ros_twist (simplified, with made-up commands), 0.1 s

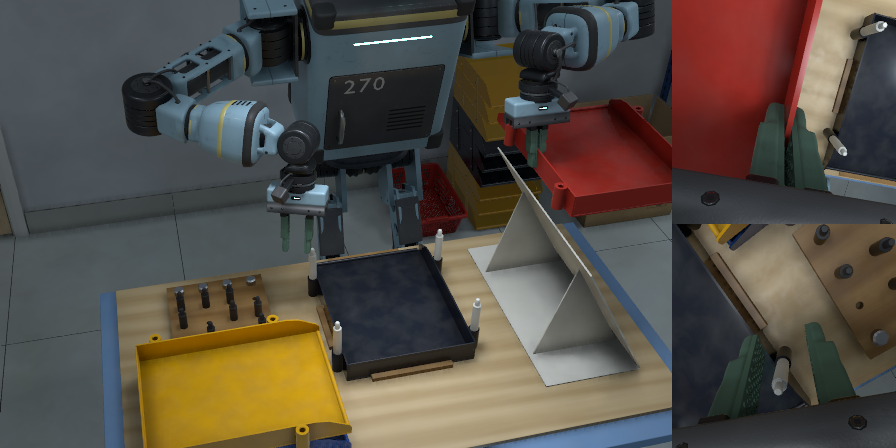R 451 -278 180, 24 -9 -97, -36 -93 0, 32. L 497 177 337, 26 0 -97, 0 -100 0, 3. Base. Camera 1759 -515 1240, -77 19 -60, 23 97 0

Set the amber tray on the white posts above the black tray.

right_twist: {linear: {x: 0.070, y: -0.059, z: -0.014}, angular: {x: 0.00, y: 0.02, z: -0.70}}
right_gripper: {position: 0.032}
left_twist: {linear: {x: 0.000, y: 0.000, z: 0.000}, angular: {x: 0.00, y: 0.00, z: 0.00}}
left_gripper: {position: 0.000}
cmd_vel: {linear: {x: 0.000, y: 0.000}, angular: {z: 0.00}}
